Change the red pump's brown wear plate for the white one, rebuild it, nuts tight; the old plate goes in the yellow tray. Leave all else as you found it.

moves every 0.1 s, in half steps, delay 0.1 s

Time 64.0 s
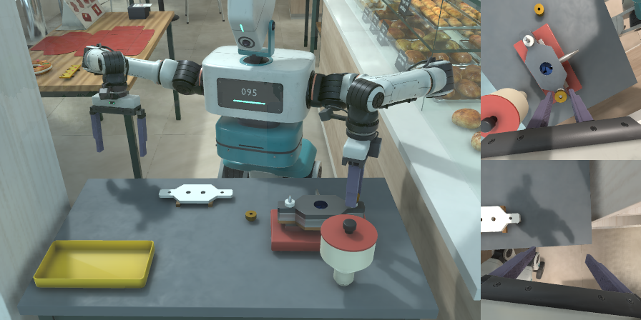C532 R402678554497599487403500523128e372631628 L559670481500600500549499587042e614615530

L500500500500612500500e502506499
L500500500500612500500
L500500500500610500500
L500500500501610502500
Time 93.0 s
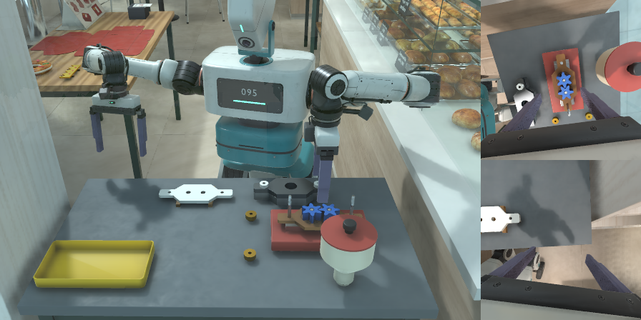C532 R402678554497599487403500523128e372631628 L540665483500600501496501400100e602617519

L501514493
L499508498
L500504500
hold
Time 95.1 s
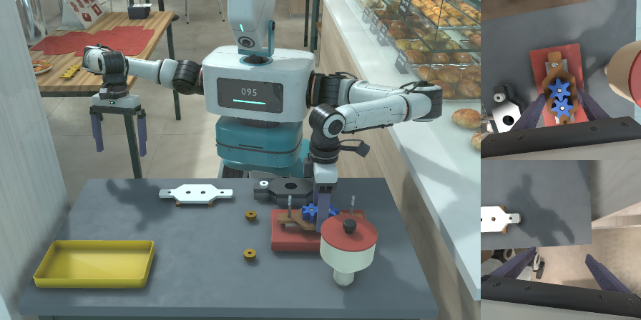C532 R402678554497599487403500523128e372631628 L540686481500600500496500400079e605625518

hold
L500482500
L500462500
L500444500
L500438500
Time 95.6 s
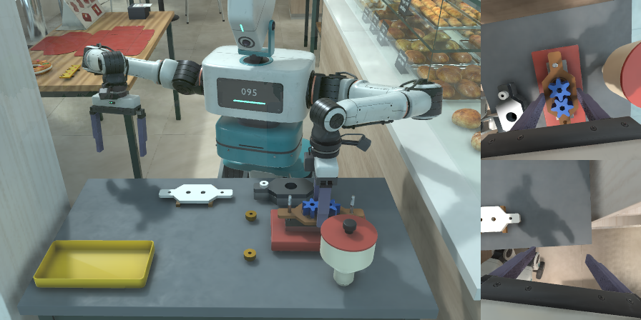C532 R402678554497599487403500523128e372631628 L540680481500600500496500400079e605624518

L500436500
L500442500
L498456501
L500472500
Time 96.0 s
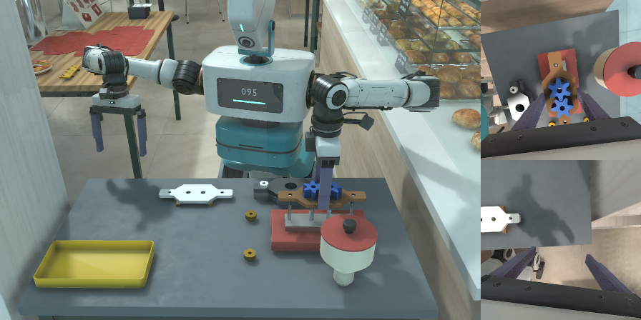C532 R402678554497599487403500523128e372631628 L540668481500600500496500400079e603620519

L500486500
hold
hold
L485486500
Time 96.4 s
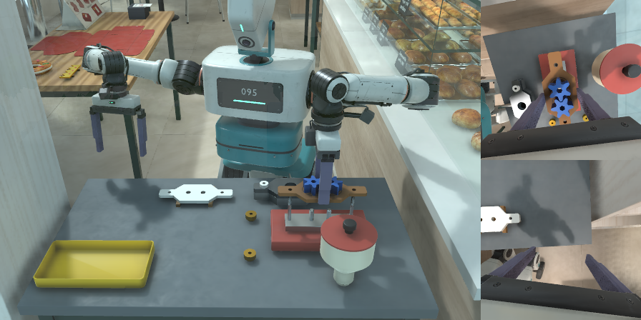C532 R402678554497599487403500523128e372631628 L540665481500600500496500400079e602618519

L466474501e469476493
L435480500e449472486
L409492500
L397502501
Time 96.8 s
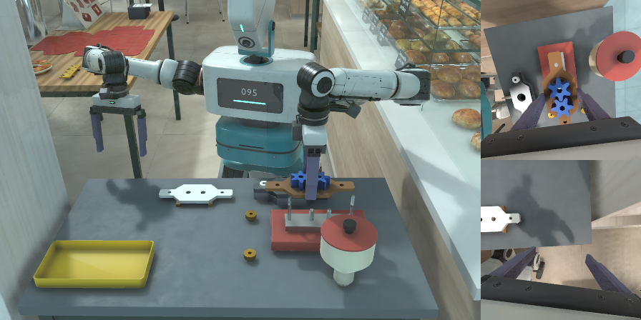C532 R402678554497599487403500523128e372631628 L530662481500600500496500400079e595614517

L395502502
L396502503
L398504503
L399506500
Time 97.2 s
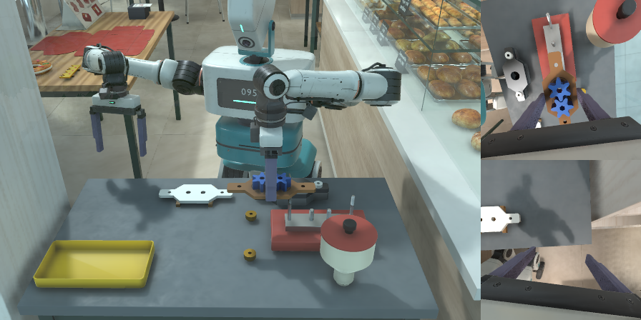C532 R402678554497599487403500523128e372631628 L507662482501600501496501400079e576612511

L403514500
L421546502e434512497
L442576500
L454592499
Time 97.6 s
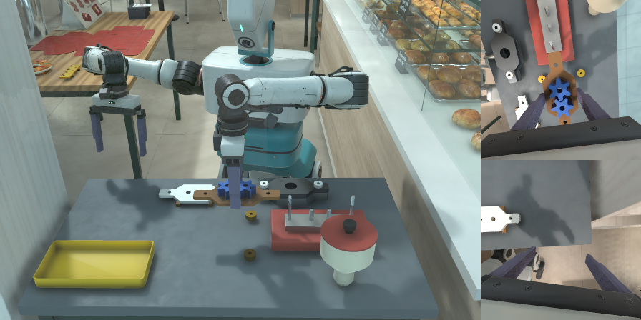C532 R402678554497599487403500523128e372631628 L487672482501600500496500400079e555615509

L457592500
L461584501
L468572502
L481556501
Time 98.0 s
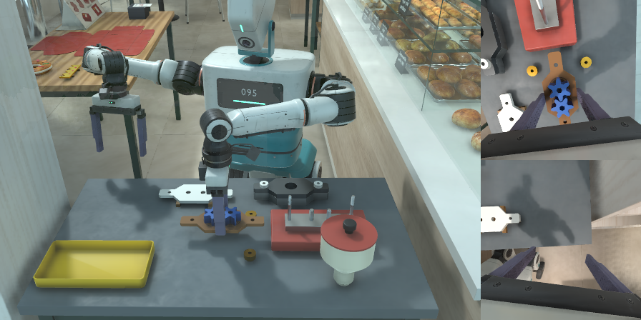C532 R402678554497599487403500523128e372631628 L479689482501600500496500400079e550622508

L492542501
L497528499
L500518500500500500519
L500508500
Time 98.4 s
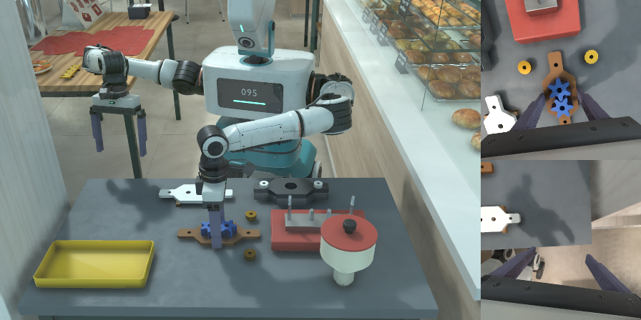C532 R402678554497599487403500523128e372631628 L477698482500600500496500400079e548627507

L500504500
hold
hold
hold
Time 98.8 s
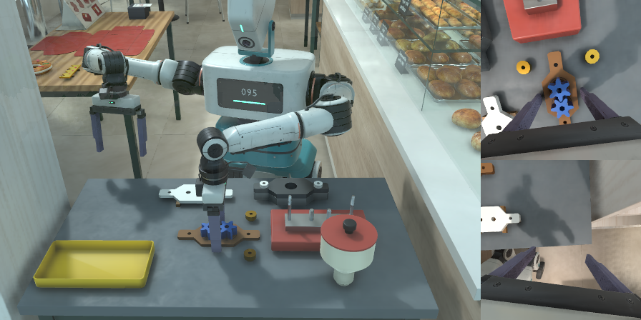C532 R402678554497599487403500523128e372631628 L477699482500600500496500400098e548627506

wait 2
L500474500
L498450505
L487438531
L477442559
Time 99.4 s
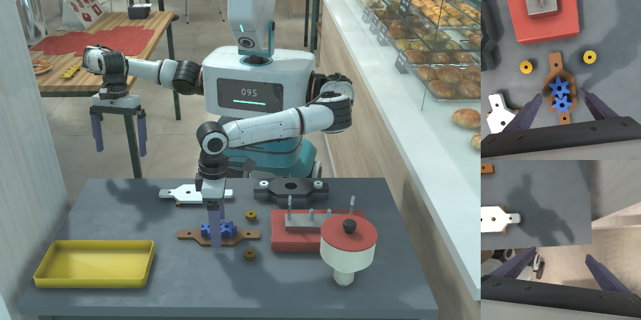C532 R402678554497599487403500523128e372631628 L477693482500600500496500400098e548625507

L466454581
L460470594e477468518
L458478599
L459480596
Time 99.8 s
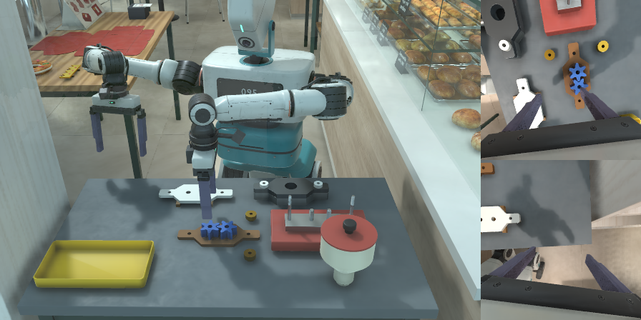C532 R402678554497599487403500523128e372631628 L469683501500600500496500400098e542616511

L462482593
L465486585
L472502565
L482520542
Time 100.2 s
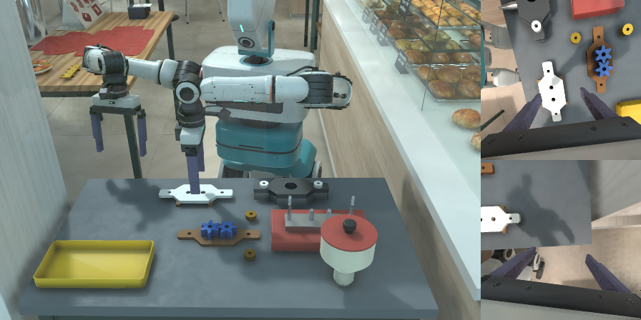C532 R402678554497599487403500523128e372631628 L462679518500600500496500400098e536613515

L490524519
L496520506
hold
hold
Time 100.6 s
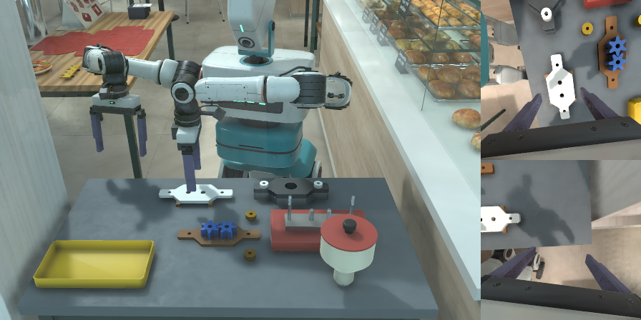C532 R402678554497599487403500523128e372631628 L459683524500600500496500400098e533614516

hold
L500520500
L500540500
L500552500
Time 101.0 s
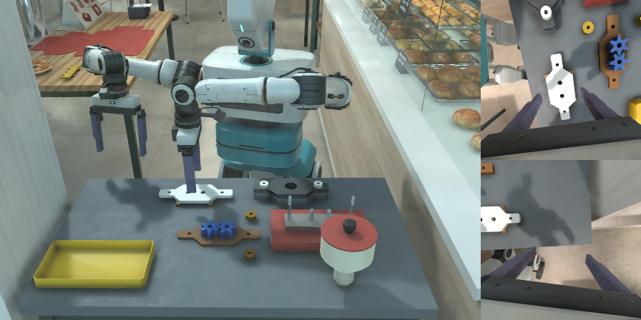C532 R402678554497599487403500523128e372631628 L459685524500600500496500400098e533615515

L500554500
L502542499
L500524500
L500510500
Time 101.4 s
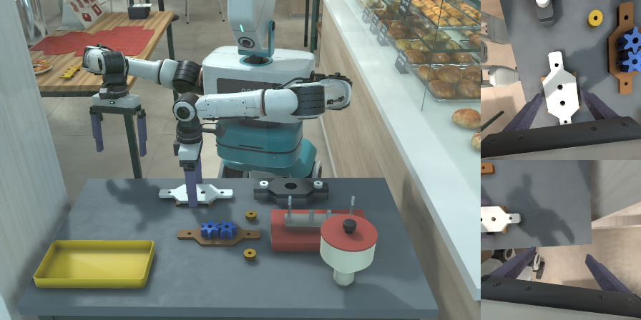C532 R402678554497599487403500523128e372631628 L459696524500600500496500400098e533621513

hold
hold
L500500500500500500469
hold
L500502500
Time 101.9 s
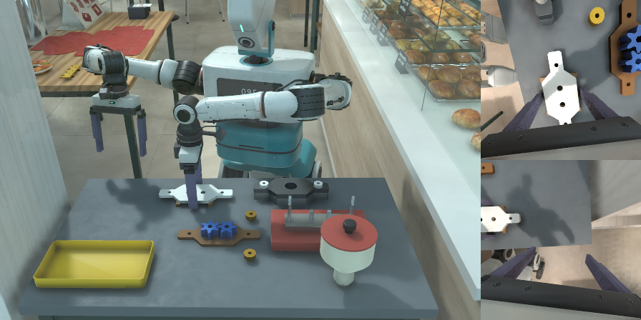C532 R402678554497599487403500523128e372631628 L459697524500600500496500400098e533621513

hold
hold
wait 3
L500476500
L504448498
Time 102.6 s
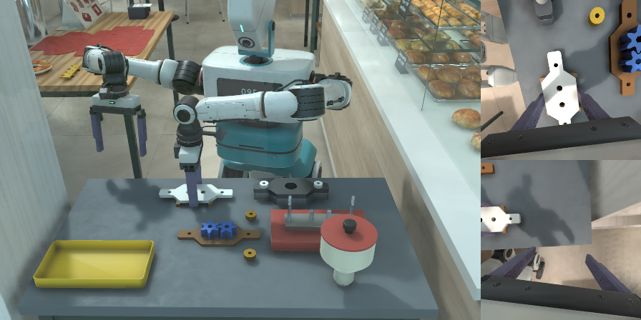C532 R402678554497599487403500523128e372631628 L459697524500600500496500400079e533621513

L519426488
L540420477
L566434465e570466491
L585454455e587476486
